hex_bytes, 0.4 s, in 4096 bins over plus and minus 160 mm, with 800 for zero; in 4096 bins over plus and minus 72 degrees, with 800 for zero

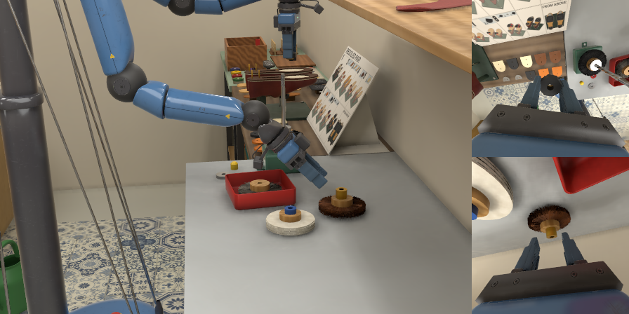R 186 594 1605, 70 71 -8, 12 0 99, 46. L 151 374 2116, 0 100 0, -28 0 -96, 38. Base. Camera 682, -1 32 95, 100 4 0

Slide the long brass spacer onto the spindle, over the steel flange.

76F809A6280080080083A800800800800800800B26800800800
